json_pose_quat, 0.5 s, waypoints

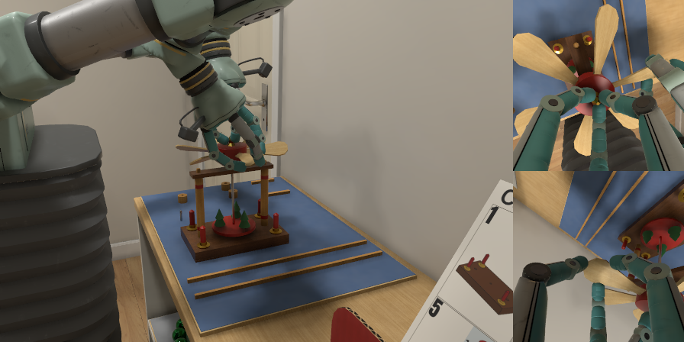R 459 -134 220, 53 -10 -84, -5 99 -15, 33, tips 0 -23 146, 21 12 146, -23 13 146. L 457 -32 234, 8 -28 -96, 25 -92 29, 8, tips 0 9 145, 12 -6 146, -12 -6 146. Base. Camera 179 -814 447, 37 87 -32, 92 -39 0
{"right": {"position": [0.459, -0.134, 0.220], "rotation": [0.273, -0.046, 0.959, -0.064], "gripper": 0.033, "thumb": [0.000, -0.023, 0.146], "index": [0.021, 0.012, 0.146], "middle": [-0.023, 0.013, 0.146]}, "left": {"position": [0.457, -0.032, 0.234], "rotation": [0.148, 0.980, 0.132, 0.021], "gripper": 0.008, "thumb": [0.000, 0.009, 0.145], "index": [0.012, -0.006, 0.146], "middle": [-0.012, -0.006, 0.146]}, "base": [0.000, 0.000, 0.000]}

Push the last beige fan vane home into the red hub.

{"right": {"position": [0.458, -0.121, 0.219], "gripper": 0.019, "thumb": [0.000, -0.018, 0.144], "index": [0.011, 0.007, 0.142], "middle": [-0.012, 0.008, 0.142]}, "left": {"gripper": 0.000, "thumb": [-0.001, 0.008, 0.146], "index": [0.007, -0.004, 0.144], "middle": [-0.004, -0.004, 0.142]}}
